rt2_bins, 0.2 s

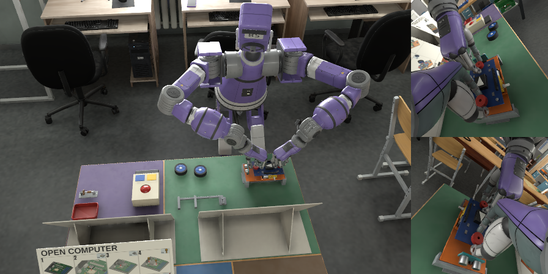R 452 -21 79, 0 -1 -100, 15 99 -1, 15, tips 14 26 124, 16 67 125, 7 44 67, -10 41 60. L 453 83 78, 0 1 -100, -27 96 1, 13, tips 15 -27 124, 15 -66 125, 7 -45 64, -10 -42 56. Base. Camera 1549 -325 1363, -71 5 -70, 8 100 -1

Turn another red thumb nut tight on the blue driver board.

0 128 128 129 129 129 179 215 129 128 128 128 128 128 128 128 131 128 127 130 127 128 128 129 128 179 216 128 128 128 128 128 128 128 128 128 128 128 128 128 128 128
